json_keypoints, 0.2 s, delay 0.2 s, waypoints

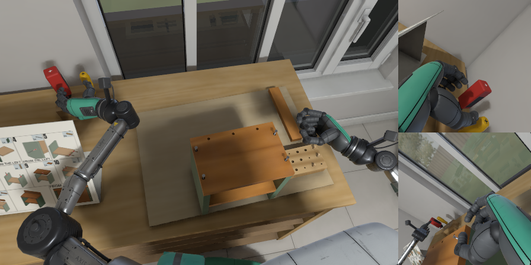R 479 -55 257, -15 99 -1, 99 15 -1, 10, tips 17 29 106, 18 65 108, 7 43 74, -10 41 66, -21 39 59. L 569 594 232, 81 53 -25, 55 -83 0, 54, tips 15 -12 124, 21 -81 126, 4 -82 126, -13 -82 122, -28 -84 110. Base. Camera 78 174 880, 50 4 -87, 9 -100 1
{"right": {"points": [496.3, -174.1, 258.6, 464.0, -57.6, 257.3, 493.2, -53.2, 257.0], "thumb": [17.3, 29.3, 106.3], "index": [17.8, 64.7, 108.0], "middle": [6.6, 43.1, 74.2], "ring": [-9.7, 40.6, 65.6], "little": [-21.4, 38.5, 59.1]}, "left": {"points": [472.2, 529.8, 261.9, 589.7, 563.0, 232.6, 548.8, 624.8, 232.4], "thumb": [15.1, -12.4, 124.5], "index": [20.9, -81.3, 125.6], "middle": [4.1, -81.7, 125.6], "ring": [-12.6, -82.3, 121.9], "little": [-27.8, -84.2, 109.6]}, "base": [0.0, 0.0, 0.000]}

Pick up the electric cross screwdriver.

{"right": {"points": [520.1, -192.7, 276.9, 479.1, -83.4, 245.2, 507.8, -76.1, 247.4], "thumb": [17.2, 28.8, 106.4], "index": [18.0, 64.4, 107.9], "middle": [6.6, 43.1, 74.4], "ring": [-9.8, 40.2, 64.9], "little": [-20.7, 38.6, 58.2]}, "left": {"points": [480.6, 580.9, 242.4, 598.5, 612.3, 212.4, 558.1, 675.3, 212.5], "thumb": [15.1, -12.1, 124.6], "index": [20.9, -82.3, 125.7], "middle": [4.1, -81.6, 125.6], "ring": [-12.6, -82.2, 121.8]}, "base": [0.1, -0.2, 0.000]}
